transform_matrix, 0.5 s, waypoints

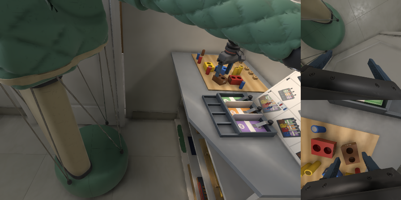R 597 -544 847, 0 0 -100, -91 41 0, 66. L 14 352 656, 0 0 -100, 0 100 0, 110. Base. Camera -295 -707 1306, 61 44 -65, 63 -77 7
right matrix: -0.407 -0.914 0.001 0.597 -0.914 0.407 -0.001 -0.544 0.001 -0.001 -1.000 0.847; gripper: 0.066
left matrix: -1.000 -0.001 -0.002 0.014 -0.001 1.000 0.003 0.352 0.002 0.003 -1.000 0.656; gripper: 0.110
base: 0.000 0.000 0.000

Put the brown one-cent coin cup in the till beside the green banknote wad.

right matrix: -0.407 -0.914 0.003 0.596 -0.913 0.407 0.009 -0.545 -0.009 0.001 -1.000 0.824
